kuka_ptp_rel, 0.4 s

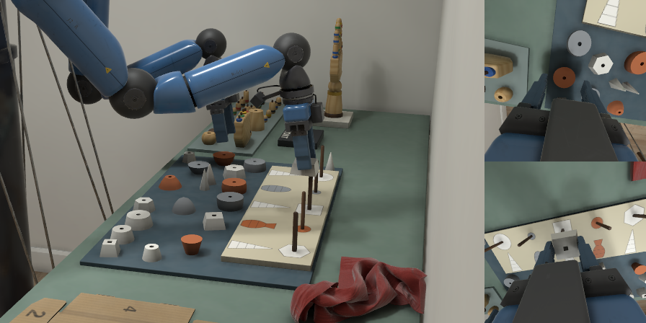R joints -23 31 79 -4 -101 23, 610 -13 894, 17 -1 -98, -2 -100 0, 47. L joints 13 -13 128 2 -106 -12, 370 272 850, 17 0 -99, 0 -100 0, 68. Torso joints 666. Base. Camera 789 -1463 1382, -20 93 -32, 98 22 1

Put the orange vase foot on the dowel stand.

R: PTP_REL {A1 -0.21, A2 2.70, A3 -4.72, A4 0.04, A5 1.41, A6 -0.47}
R: GRIP(41.4)
L: PTP_REL {A1 0.05, A2 0.06, A3 -0.09, A4 0.02, A5 0.01, A6 -0.04}
